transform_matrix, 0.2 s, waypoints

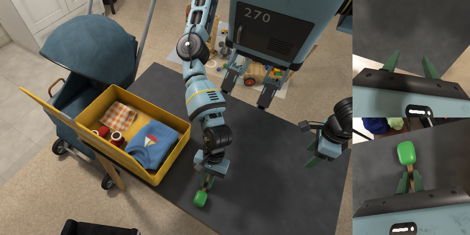R 616 51 22, 41 13 -90, 11 -99 -10, 13. L 405 303 151, 9 0 -100, -99 -9 -9, 60. Base. Camera 888 90 806, -48 -30 -82, -52 85 0
right matrix: 0.907 0.107 0.407 0.616 0.058 -0.990 0.132 0.051 0.417 -0.096 -0.904 0.022; gripper: 0.013
left matrix: 0.089 -0.992 0.091 0.405 -0.996 -0.089 -0.001 0.303 0.009 -0.090 -0.996 0.151; gripper: 0.060
base: 0.000 0.000 0.000

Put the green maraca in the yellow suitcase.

right matrix: 0.907 0.108 0.407 0.614 0.058 -0.990 0.132 0.050 0.417 -0.096 -0.904 0.044; gripper: 0.009
left matrix: 0.084 -0.992 0.093 0.405 -0.996 -0.085 -0.005 0.303 0.012 -0.092 -0.996 0.152
base: 0.000 0.001 0.000
